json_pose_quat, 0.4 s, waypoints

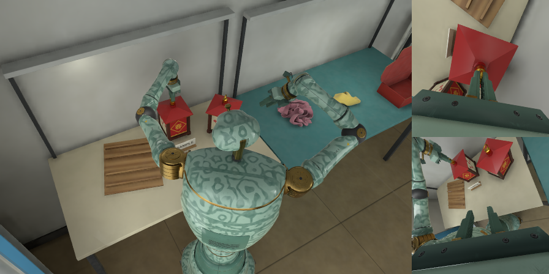R 400 -99 471, 17 58 -80, 48 -76 -45, 30. L 575 373 261, 0 0 -100, 75 66 0, 5. Base. Camera -649 29 1445, 64 8 -77, 16 -99 3
{"right": {"position": [0.400, -0.099, 0.471], "rotation": [0.277, -0.924, -0.214, -0.154], "gripper": 0.030}, "left": {"position": [0.575, 0.373, 0.261], "rotation": [0.001, -0.410, -0.912, -0.002], "gripper": 0.005}, "base": [0.000, 0.000, 0.000]}

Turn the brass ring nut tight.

{"right": {"position": [0.400, -0.098, 0.471]}, "left": {"position": [0.575, 0.373, 0.257], "rotation": [0.002, -0.410, -0.912, -0.001], "gripper": 0.042}}
